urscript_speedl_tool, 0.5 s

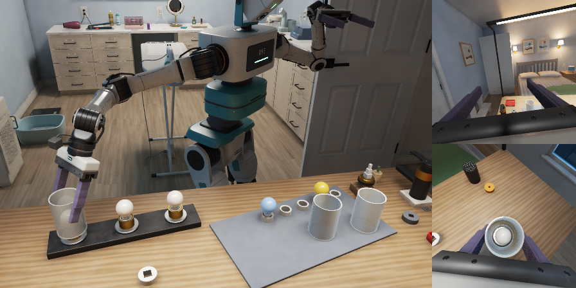R -401 611 730, -27 90 -35, -79 0 61, 80. L 527 199 1325, 35 7 -93, -93 -3 -35, 128. Base. Camera 735, 1 48 88, 100 -2 0

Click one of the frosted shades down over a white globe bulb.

speedl(in_tool([-0.035, 0.000, 0.068, 0.00, 0.00, 0.00]), a=5) # right
rq_move(117) # right
speedl(in_tool([0.000, 0.000, 0.000, 0.00, 0.00, 0.00]), a=5) # left
rq_move(0) # left
set_base([0.000, 0.000, 0.000])
